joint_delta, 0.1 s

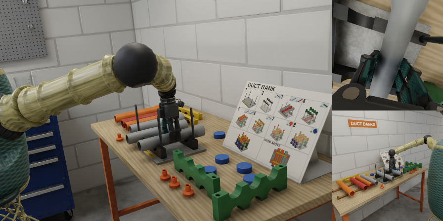R joints 139 68 31 115 101 73 61, 628 -451 73, 1 0 -100, -41 -91 0, 47. Torso joints 567. Base. Camera -336 -1294 526, 72 64 -25, 64 -76 -10

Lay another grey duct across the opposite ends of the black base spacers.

R492499497501494489502491 B500500500
